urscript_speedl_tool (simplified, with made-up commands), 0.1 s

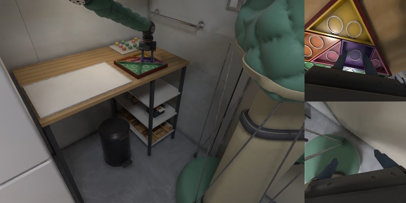R 764 956 635, -1 92 40, 100 1 -1, 110. L -13 528 1134, 0 100 0, 100 0 -5, 48. Base. Camera 1405, 2 62 79, 100 -4 0

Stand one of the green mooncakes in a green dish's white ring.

right: speedl(in_tool([0.000, 0.000, 0.000, 0.00, 0.00, 0.00]), a=5)
right: rq_move(0)
left: speedl(in_tool([0.008, -0.001, -0.069, 0.00, 0.00, 0.00]), a=5)
left: rq_move(144)
set_base([0.000, 0.000, 0.00])
